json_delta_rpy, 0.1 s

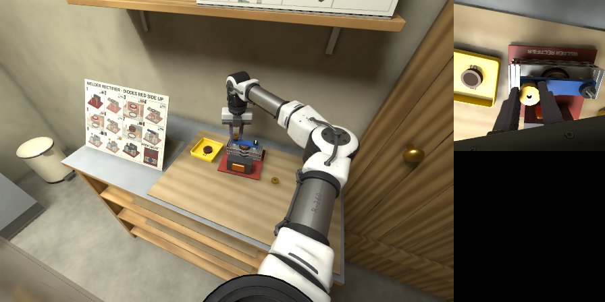R 819 230 952, 0 1 -100, 37 -93 -1, 25. Base. Head 23 44. Camera 246 31 1456, 66 27 -70, 38 -92 0

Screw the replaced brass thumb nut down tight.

{"arm": {"rotation": {"roll": 0.0, "pitch": 0.0, "yaw": -12.6}, "grip": 0.00}}
